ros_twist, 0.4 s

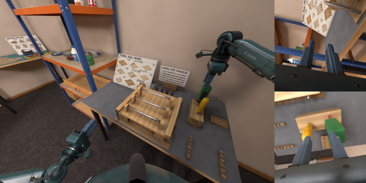R 550 -381 266, 0 -1 -100, 89 -45 0, 36. L 395 231 111, 97 -26 -2, -2 -1 -100, 24. Base. Head 0 38. Camera 116 0 543, 79 0 -62, 0 -100 0

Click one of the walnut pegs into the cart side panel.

right_twist: {linear: {x: 0.000, y: 0.000, z: 0.000}, angular: {x: 0.00, y: 0.00, z: 0.00}}
right_gripper: {position: 0.036}
left_twist: {linear: {x: 0.000, y: 0.000, z: 0.000}, angular: {x: 0.00, y: 0.00, z: 0.00}}
left_gripper: {position: 0.024}
cmd_vel: {linear: {x: 0.258, y: 0.081}, angular: {z: 0.421}}
head: {pan: 0.00, tilt: 0.00}
